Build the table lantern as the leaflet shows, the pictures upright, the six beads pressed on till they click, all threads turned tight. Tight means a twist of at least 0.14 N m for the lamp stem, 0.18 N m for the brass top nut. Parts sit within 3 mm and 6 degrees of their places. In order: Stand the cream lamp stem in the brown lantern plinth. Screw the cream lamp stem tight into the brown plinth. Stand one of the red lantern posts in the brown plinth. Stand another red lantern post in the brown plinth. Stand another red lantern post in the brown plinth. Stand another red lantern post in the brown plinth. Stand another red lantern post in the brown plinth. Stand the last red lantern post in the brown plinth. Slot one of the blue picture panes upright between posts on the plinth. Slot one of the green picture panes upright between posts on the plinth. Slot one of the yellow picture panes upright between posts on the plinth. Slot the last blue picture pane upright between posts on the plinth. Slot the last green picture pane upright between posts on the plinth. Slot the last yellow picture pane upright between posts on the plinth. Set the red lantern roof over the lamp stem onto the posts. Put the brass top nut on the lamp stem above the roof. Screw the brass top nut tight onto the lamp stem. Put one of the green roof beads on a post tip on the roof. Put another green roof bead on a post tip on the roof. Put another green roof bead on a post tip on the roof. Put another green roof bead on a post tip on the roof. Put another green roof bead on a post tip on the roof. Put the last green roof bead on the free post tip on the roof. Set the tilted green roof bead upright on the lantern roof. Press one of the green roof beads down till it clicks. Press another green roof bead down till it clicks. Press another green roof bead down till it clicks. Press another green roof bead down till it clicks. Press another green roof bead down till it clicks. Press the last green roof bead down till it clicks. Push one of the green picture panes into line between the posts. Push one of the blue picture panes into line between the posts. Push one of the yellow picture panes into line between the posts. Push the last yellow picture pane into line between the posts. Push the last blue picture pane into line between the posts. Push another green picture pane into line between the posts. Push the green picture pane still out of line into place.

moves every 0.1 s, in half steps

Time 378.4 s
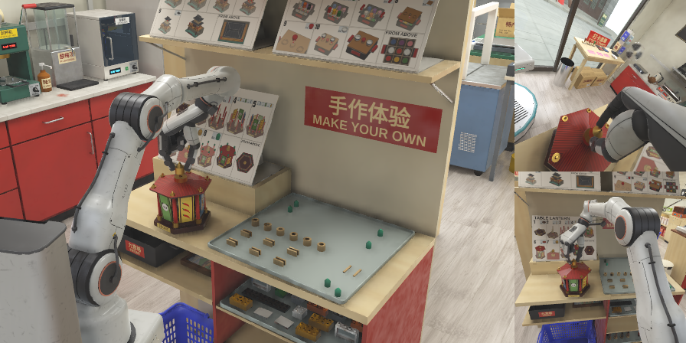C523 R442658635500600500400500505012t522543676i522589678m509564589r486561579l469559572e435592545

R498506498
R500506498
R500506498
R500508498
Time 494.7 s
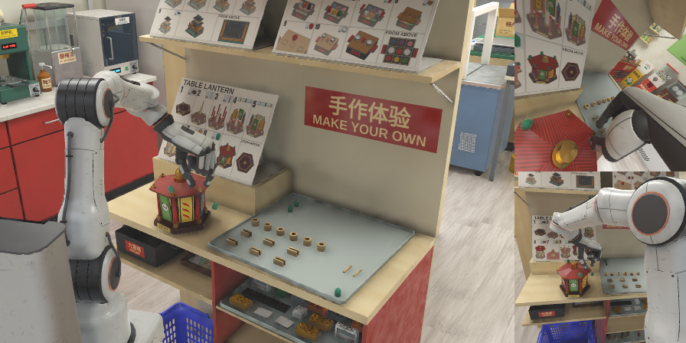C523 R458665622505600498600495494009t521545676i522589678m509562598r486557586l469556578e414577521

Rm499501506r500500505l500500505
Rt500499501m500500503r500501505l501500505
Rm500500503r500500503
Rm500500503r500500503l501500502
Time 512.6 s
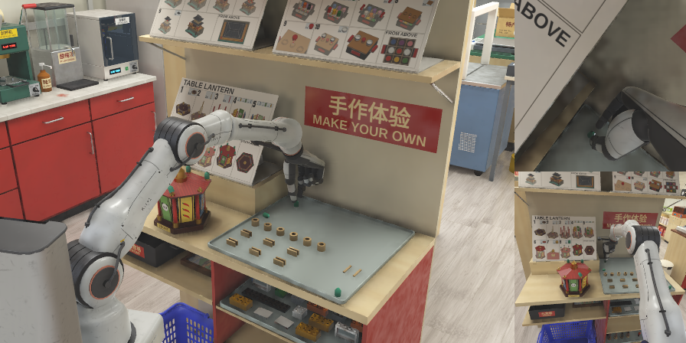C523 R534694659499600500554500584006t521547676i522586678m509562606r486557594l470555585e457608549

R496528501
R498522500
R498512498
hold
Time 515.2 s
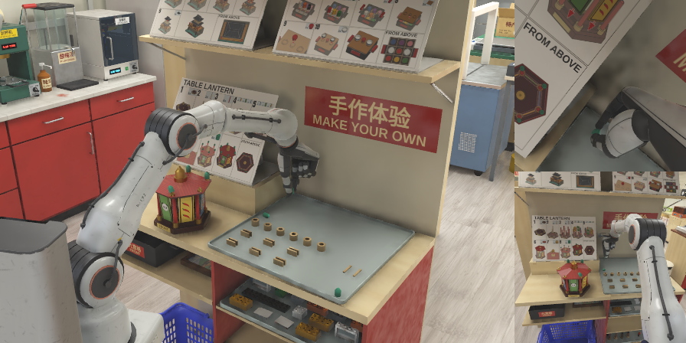C523 R528684653500600500549500587002t521551676i523583677m510564589r485561579l469559572e452599543

R424466429500480500500
R418466428500478500500
R417466434500478502500
R413466441497478504500
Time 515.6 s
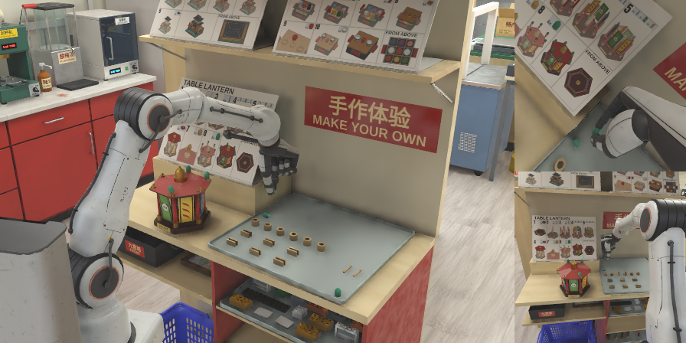C523 R511677638502600501535498594002t521551676i523583677m510564589r485561579l469559572e440585528

R408468446497478504500
R405466454498478502500
R402466459498478502500
R398466467498478502500
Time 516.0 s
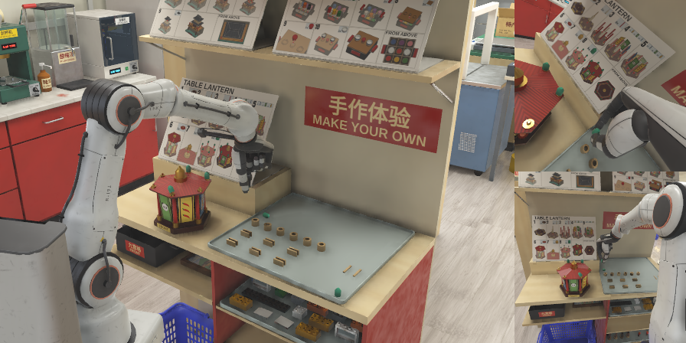C523 R491670628503600501520498598002t521551676i523583677m510564589r485561579l469559572e428577515

R395468474497478504500
R396468478497478504500
R398468481499478504500
R413472486500482502500
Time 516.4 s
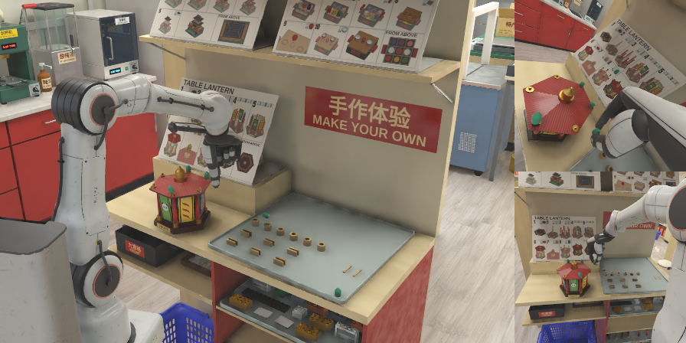C523 R468664623502600502504498600002t521551676i523583677m510564589r485561579l469559572e418574504

R433480489500486502500
R461496493497490504500
R485508495
R496512499
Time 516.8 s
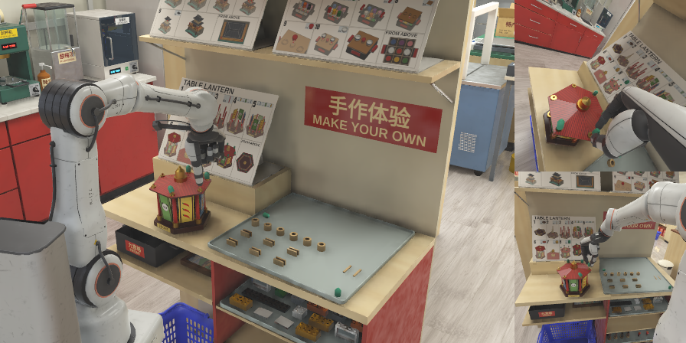C523 R459662621502600501497499600002t521551676i523583677m510564589r485561579l469559572e416574500

hold
hold
hold
R500500498
hold
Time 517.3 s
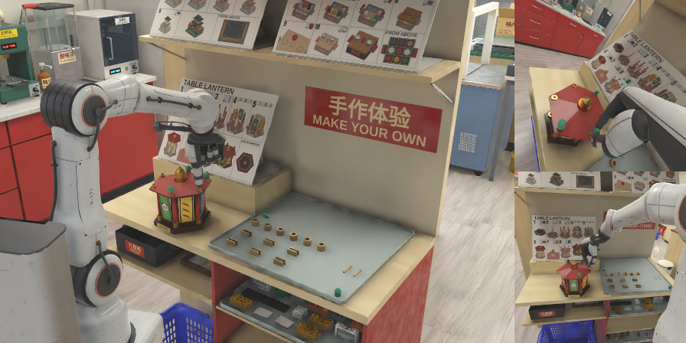C523 R459663621501600501497499600002t521551676i523583677m510564589r485561579l469559572e416574501

hold
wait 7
R502500500
R502504498
R502508498t502511497i501491497
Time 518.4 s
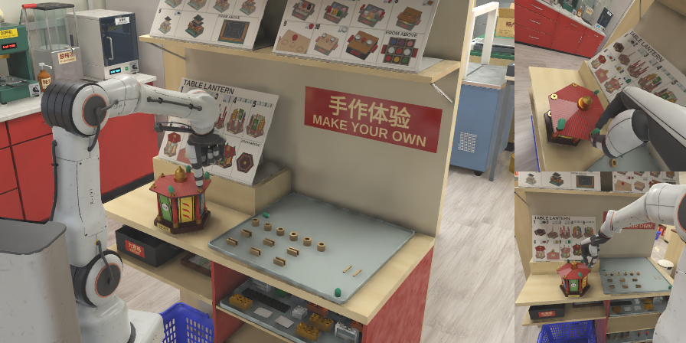C523 R459664621501600501497500600002t522551676i523583677m510564589r485561579l469559572e416574501

R500510498
R500508498
R500508498
R500508498
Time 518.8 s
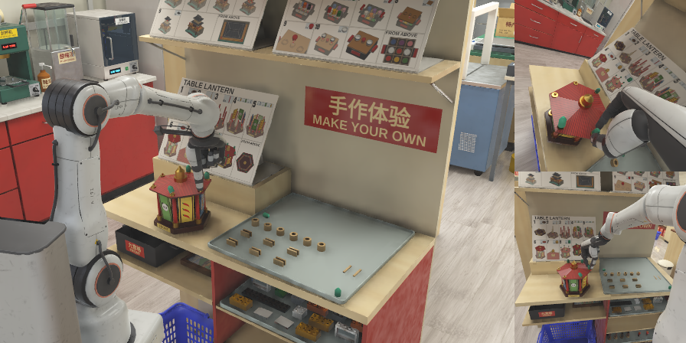C523 R459666621501600500497500600001t522552676i522584677m510564589r485561579l469559572e416574502

R500510498
R500508500
hold
R500498498
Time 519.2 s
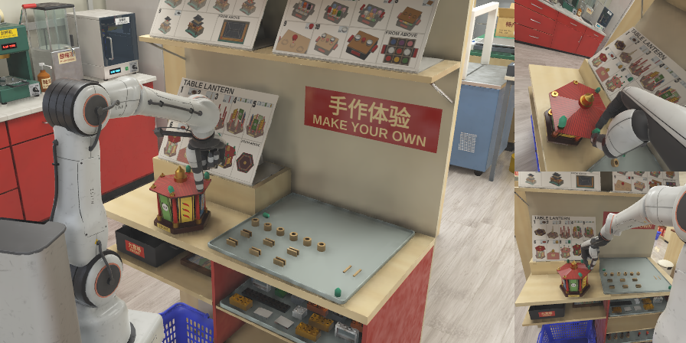C523 R459667621501600501497499600001t522552676i523584677m510564589r485561579l469559572e417574502

hold
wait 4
Rt501506499i501495499
Rt500501500i500499500
Rt500499500i500501500
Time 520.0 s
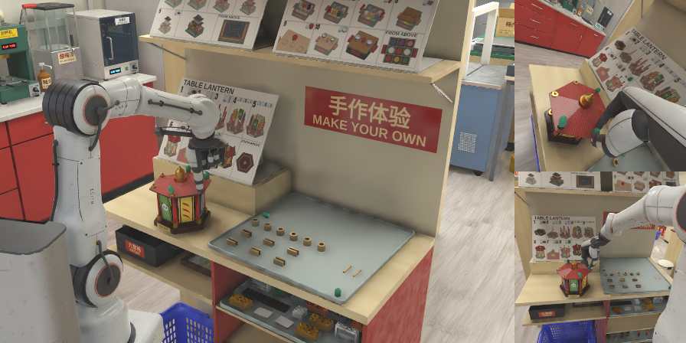C523 R459667621501600501497499600002t522551676i523584678m510564589r485561579l469559572e416574502

Rt500498500i500501500
Rt500498500i499502500
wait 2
Rt500496500i500501500m500501504r500499502l500499502
Rm499498509r500497509l501497508
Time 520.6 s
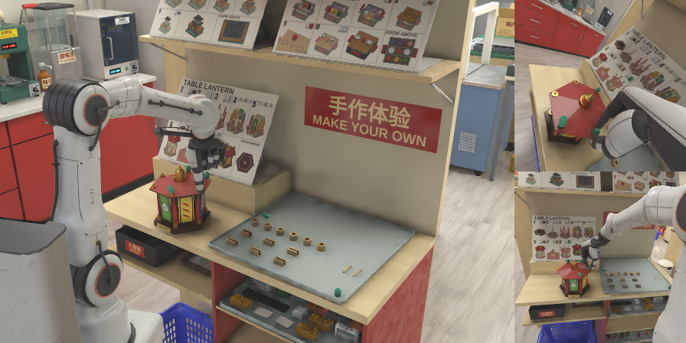C523 R459667621501600501497500600007t522548676i522587678m510565590r485560580l469559573e417574502

Ri500501500m500495509r500498506l501498505
Rm499498508r500499503l502497505
Rt500499500m500502505r500500503l501498504
Rm500502505
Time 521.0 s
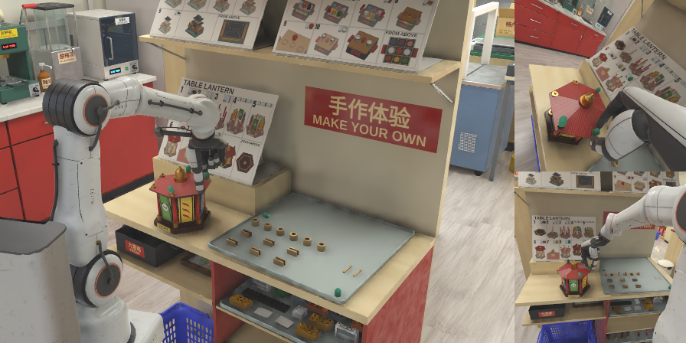C523 R459667621501600501497499600009t521545676i522589678m509562601r486558588l470555580e417574502

Rr500500503l501500503
Rr500500503
R498490500m499499502r500500503l500501502
R498470500r500500503
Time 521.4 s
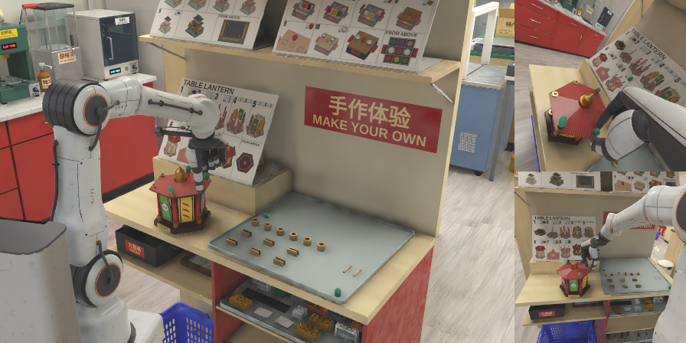C523 R459666621501600501497500600010t521544676i522589678m509562605r486558592l470555584e416574502

R505456495i500501500r500499502
R513452486t500504499i500497499m500500499r500499500
R530466471500498500500t500501500i499500500m500501500r500499500
R550494452500494500500t500501500
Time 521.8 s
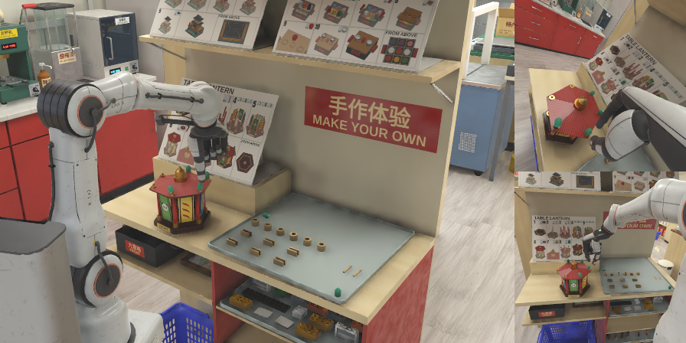C523 R462657618502600501496499600007t522546676i522587677m509562605r486557593l470555584e415573499

R564520439500494502500t500504499i500496499m500500498r500500498l501500498
R574528432500494502500t501510497i502490497m500499495r500500496l501501496
R576528429500494500500t501510497i502490497r500500496
R576528429498494500500t500494502i500506502m499500503r500500503l500500503
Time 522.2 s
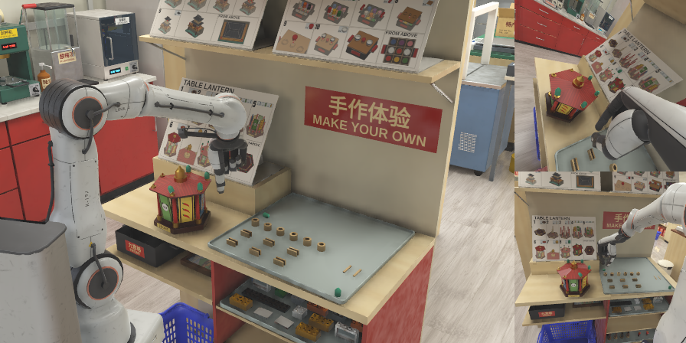C523 R478662604501600502491498600000t522555674i524579675m509561601r486557590l470556581e416573499

R576528431498494500500t499495502i499505502m499501503r500500503l500499503
R576528431498494500500t499493502i499506502m499501503r500500503l500499503
R576528429498494502500t500501500i500499500
R574528430496494501500t500498501i500501501
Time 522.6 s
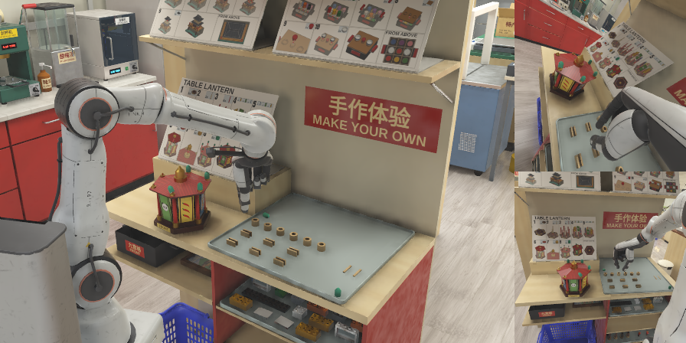C523 R495668589500600502486498599005t521548676i523586678m508562605r486557594l470555585e423574501

R574530430496494499500
R576530429498494500500
R576530429498494500500
R576528429496494499500
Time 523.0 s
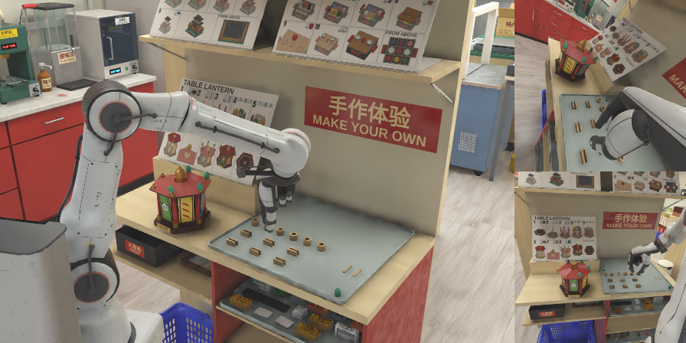C523 R512675573500600502482498598007t521546677i523587678m508562605r486557594l470555585e434576504

R576528429496494499500
R574528430498494500500
R574528430498494500500m499500501
R576530429498494500500
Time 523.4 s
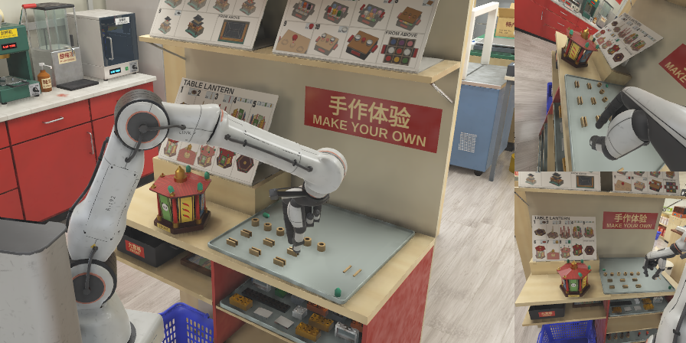C523 R529681558500600501477499597007t521546677i523587678m507562605r486557594l470555585e448581503

R574530430498494500500i501500500m499500500
R574528430498494500500
R569526436498496498500
R561524444498496498500i501500500
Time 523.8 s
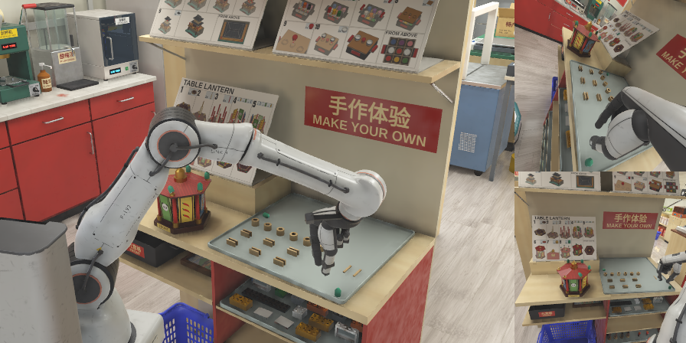C523 R545688542499600501473499596007t521546677i524586678m507562605r486557594l470555585e463590500

R547520456
R525518476498498500500
R508512489
R502508498
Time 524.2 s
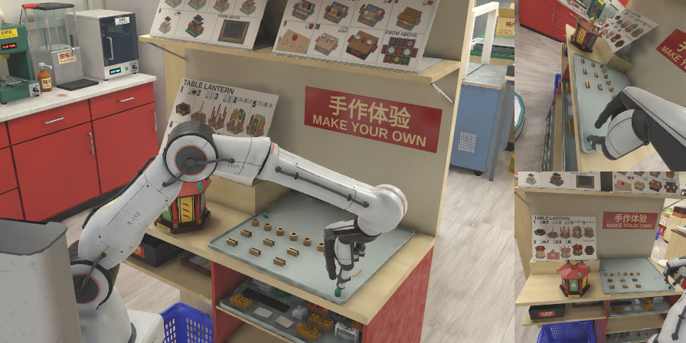C523 R552692536499600500471499596007t521546677i525586678m507562605r486557594l470555585e471595499

R500502500498500498500
hold
hold
hold
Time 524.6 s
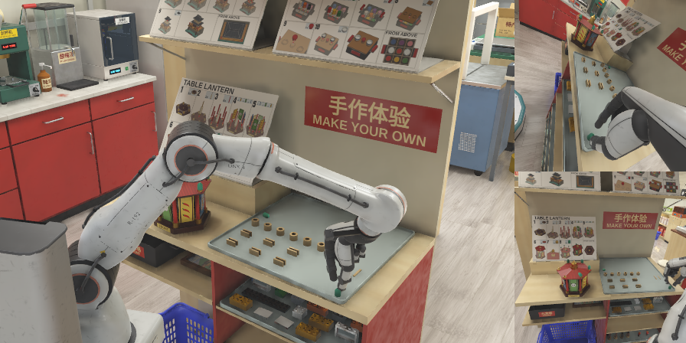C523 R553693536500600500471500596007t521546677i525586678m507562605r486557594l470555585e470595499

hold
hold
R498498502
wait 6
R498510498
R501522496
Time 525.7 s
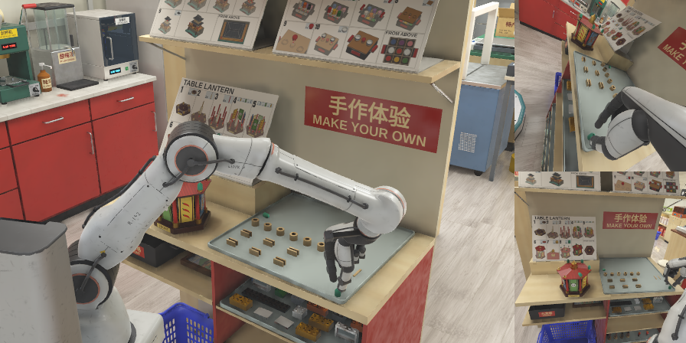C523 R553694536500600500471500596007t521546677i525586678m507562605r486557594l470555585e471595499

R501528496
R498526498
R496516499
hold
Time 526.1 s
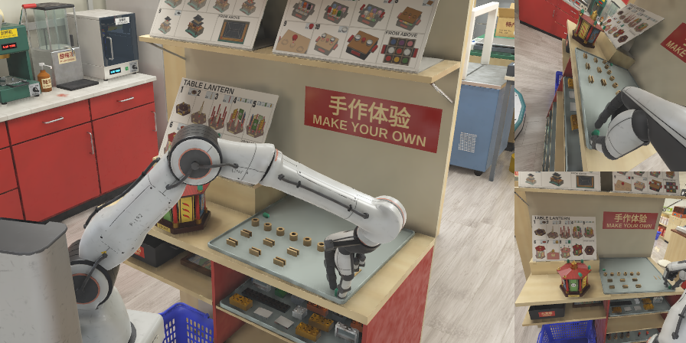C523 R553699535500600500471500596006t521547677i525586678m507562605r486557594l470555585e472597499

Rt500499500
Rt500503500i499497500
Rt500505500i499495500
Rt500505500i499495500
Rt500502499i499498499m501500500
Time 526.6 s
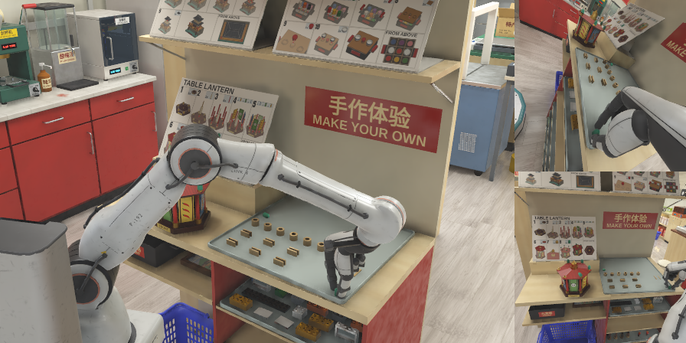C523 R553699535500600500471500596002t521550677i524584679m507562605r486557594l470555585e472597499

Rt501506498i500493497m501500498r500501498l501501498
Rt501511496i501489496m501500495r500500496l501501496
R500496500t501513496i501488496r500500496
R500486500m501500495r500500496l501501496
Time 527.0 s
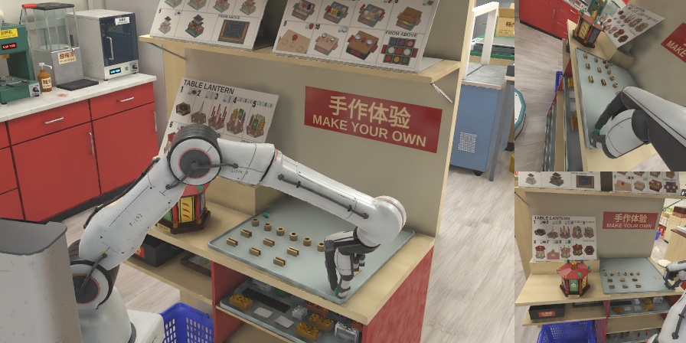C523 R553699535500600500471500596000t521551676i524582678m508562601r486557590l470556581e472597499

R498474500m501500496r500500496l501501496
R498468500m501500496r500501496
R498472500m500500496r500501496l500501497
R498484500m500500496r500501496l500501497
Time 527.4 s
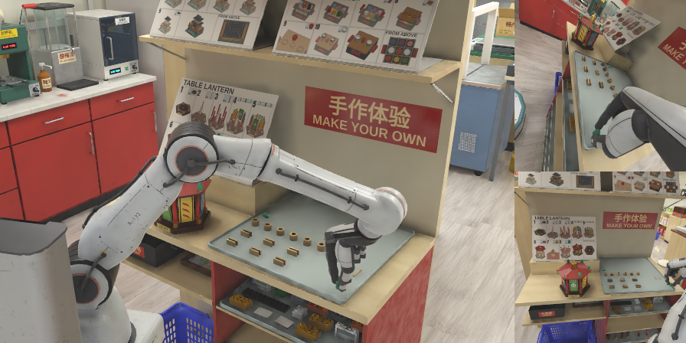C523 R553693535500600500471500596000t521551676i523582678m509563596r486557585l470557577e471595499

Rm500500496r500501496l500501497
Rm500500496l500501497
Rm500501496r499502498
R498498502
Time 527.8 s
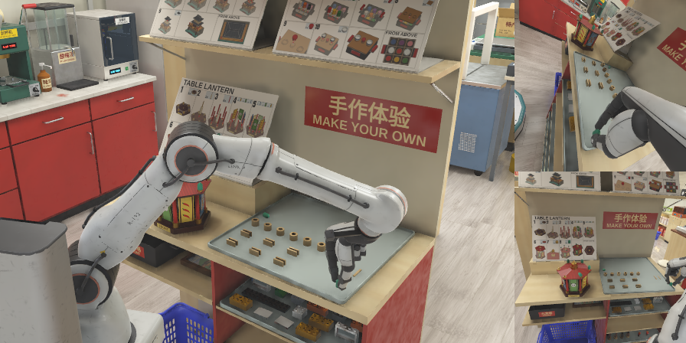C523 R553693535500600500471500596001t521551676i523582678m509563591r486559581l469559573e471595499

R493488507
R483478515r500502498l500501499
R464474532
R444474547500498500500
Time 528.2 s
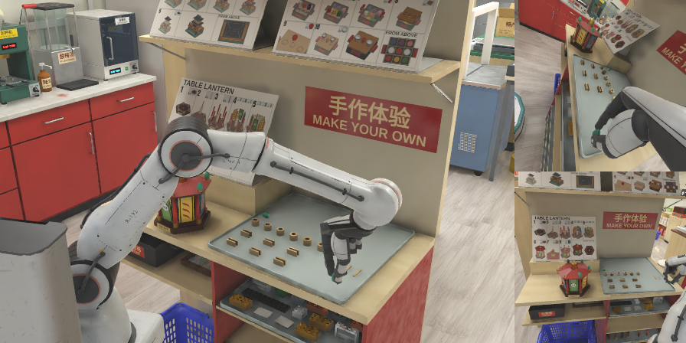C523 R549689539500600500471500596001t521551676i523582678m509564590r486561579l469560572e467592500

R432472560
R425468565
R422468567500498502500
R422468567
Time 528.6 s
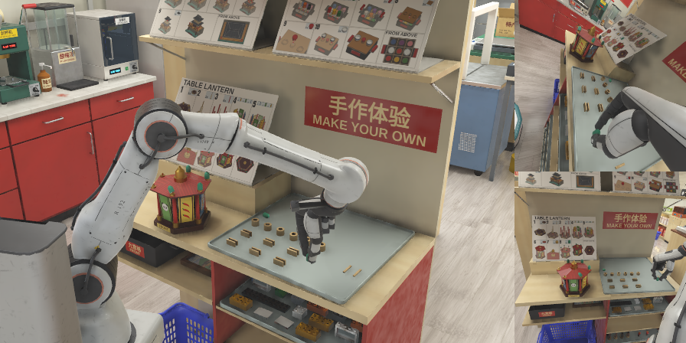C523 R533683553500600499469501595001t521551676i523582678m509564590r486561579l469560572e454584503

R424468567
R425468565502498500500
R422468567
R422468567502498502500
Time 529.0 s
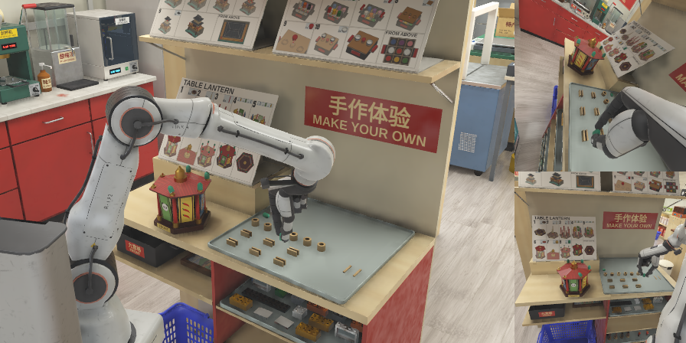C523 R517676568500600499468501595001t521551676i523582678m509564590r486561579l469560572e441578505

R424470567
R424468567
R422468567502498502500
R425468565
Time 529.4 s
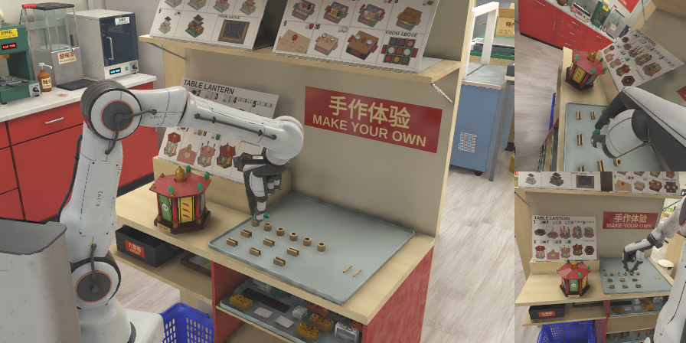C523 R500670583499600499467501595001t521551676i523582678m509564590r486561579l469560572e430576505

R424470567
R425468565504498501500
R425468565
R424468567
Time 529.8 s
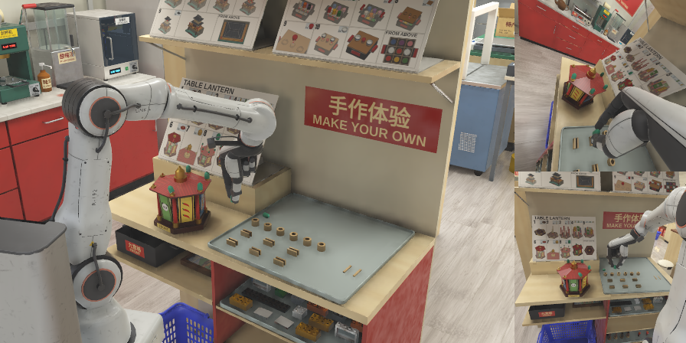C523 R483663598499600500466500594001t521551676i523582678m509564590r486561579l469560572e423574504

R424470567502498500500
R427470566
R427468566
R424468567504498503500t500512496m500500499
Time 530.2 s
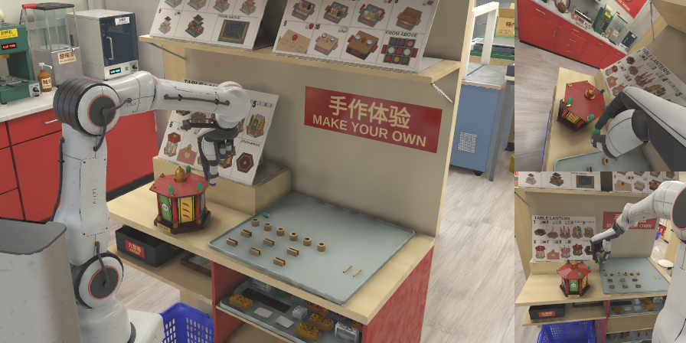C523 R466656613499600500465500594001t520551676i523582678m509564590r486561579l469560572e420574504

R427470566
R426468568
R426468568502498500500
R427470566
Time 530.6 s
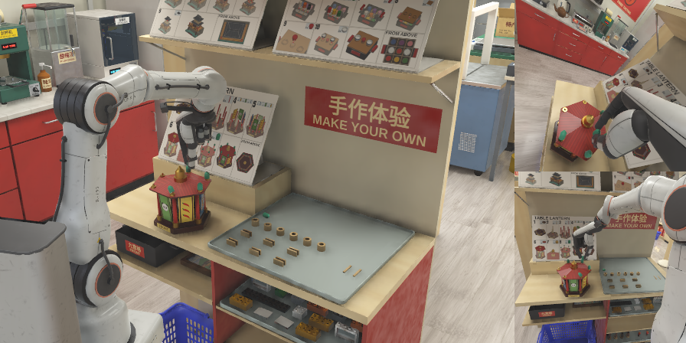C523 R449650628499600500464500593001t519551676i523582678m509564589r486561579l469560572e420575508

R426472568
R426476568
R429498564504498501500
R436524557
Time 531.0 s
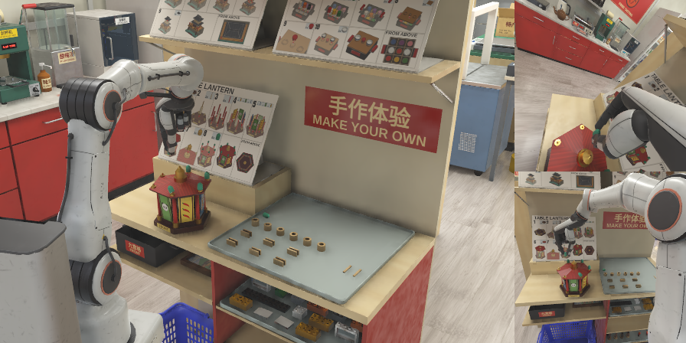C523 R432646643499600500463499593001t519551676i523582678m509564589r486561579l469560572e419576516

R456558539
R480576519
R495568505502500502500
R500546500
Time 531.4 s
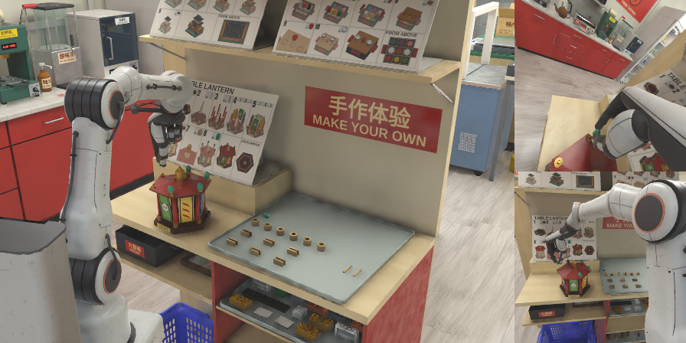C523 R426660649498600500462499593001t519551676i523582678m509564589r486561579l469560572e419578522

R503524496t502511497
R503510496
hold
hold
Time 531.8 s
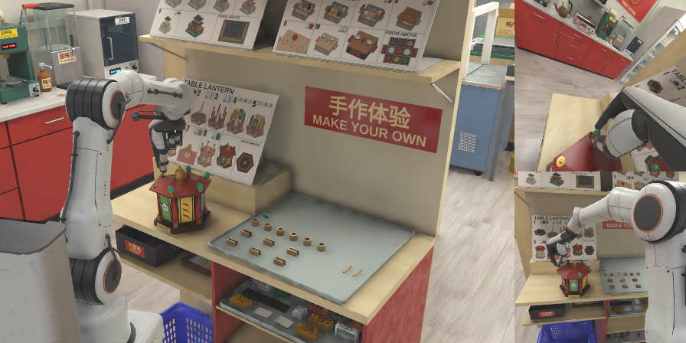C523 R426663649498600501462499593001t519551676i523582678m509564589r486561579l469560572e420578522

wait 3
R503498496
hold
R503498496
hold
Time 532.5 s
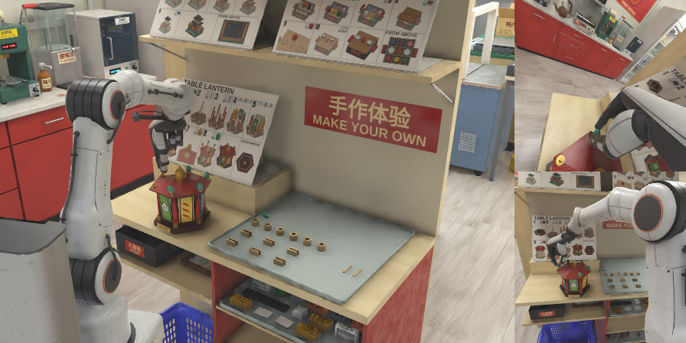C523 R426663649498600501462499593001t519551676i523582678m509564589r486561579l469560572e420578522

hold
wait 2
Rt503511497
hold
hold
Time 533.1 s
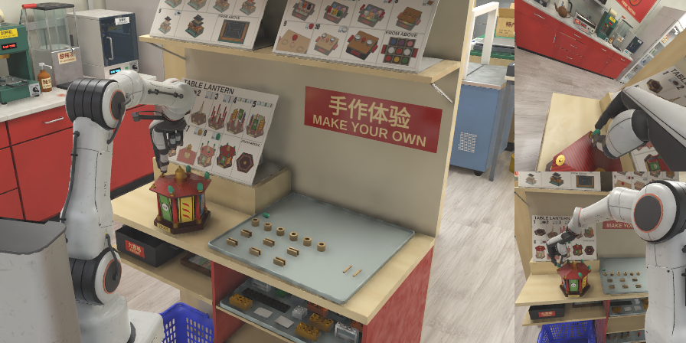C523 R426663649498600501462499593001t520551676i523582678m509564589r486561579l469560572e420578522

R499500496
R497502495
R497504495
R501506496
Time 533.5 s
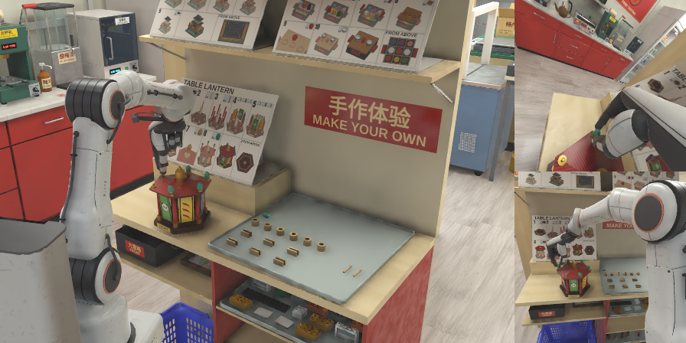C523 R426664648498600501462499593001t520551676i523582678m509564589r486561579l469560572e419578522

R500506498
R500508498
R500508498
R501508496
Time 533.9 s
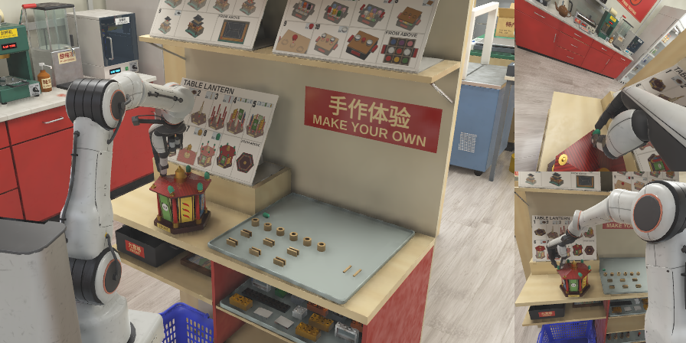C523 R426666648498600501462499593001t520551676i523582678m509564589r486561579l469560572e420578522

R501506496
hold
R500498498
hold
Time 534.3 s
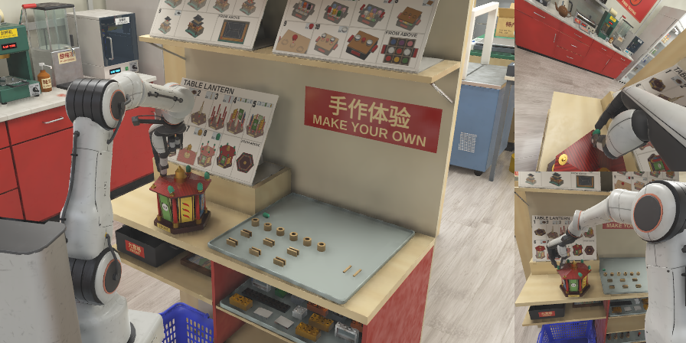C523 R426666648498600501462498593001t520551676i523582678m509564589r486561579l469560572e420578522

hold
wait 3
Rt501506498i500493498
Rt500501500i500499500
Rt500499500i500501500
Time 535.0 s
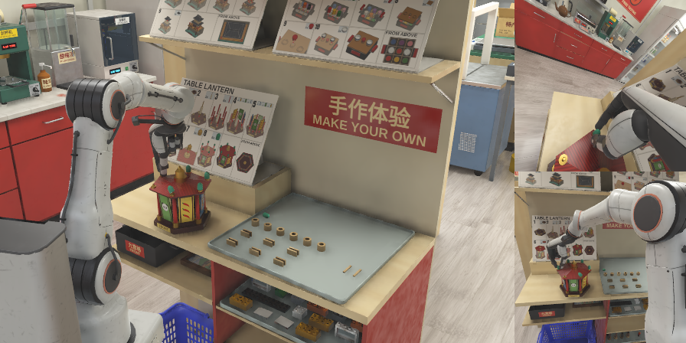C523 R426666648498600501462498593002t520550676i523583678m509564589r486561579l469560572e420578522

Rt500499500i500502500
Rt500498500i500502500
Rt500498500i500503500
Rt501497500i500503500
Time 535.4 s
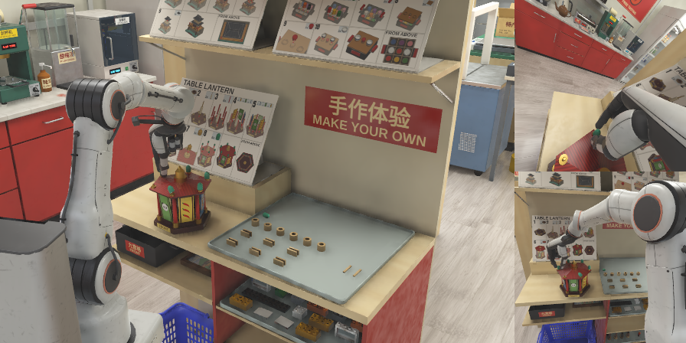C523 R426666648498600501462499593007t519547676i523586678m509564589r486561579l469560572e420578522

Rt501497500m500500503r500499502l500499502
Ri499502500m500498510r500497509l501497507
Rt501498500m500499507r500499507l501498505
Rm500497507r500499504l501498507
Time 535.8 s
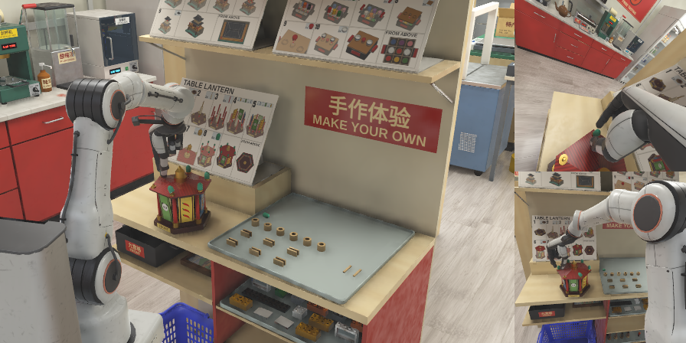C523 R426666648498600501462499593010t521544676i522589678m509562597r486559586l469557578e420578522

Rm500498506r500500503l501498506
Rl501499505
Rm500500503r500500503
Rm499501502r500500503l500500502
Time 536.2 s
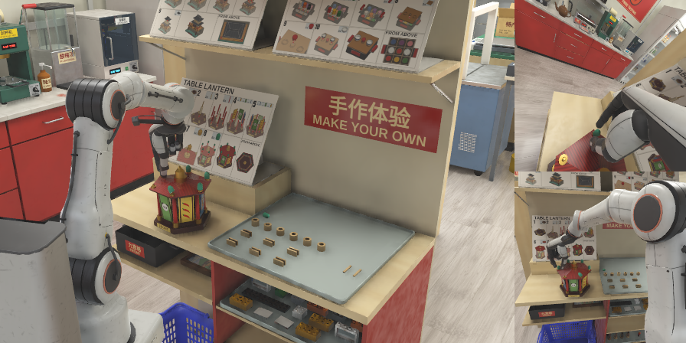C523 R426666648498600501462499593009t521544676i522589678m509560603r486558590l470556583e420578522

R500488498m499501502
R500470498m500501502r500499502
R505446497502502500500m500501502r500499502
R517424495502506502500
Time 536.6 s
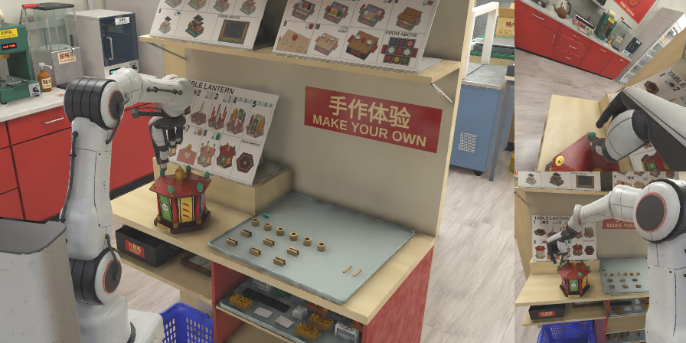C523 R427658648497600502464498593010t521544676i522589678m509561605r486557593l470555585e419577521

R536422491500514508500m500501501
R561446487502522513500t501503500i500496499m500501499r499500500l501500499
R578480484503528515500t500501500i499498500m500501500l501500500
R585508483503532517500t500501500i500498500
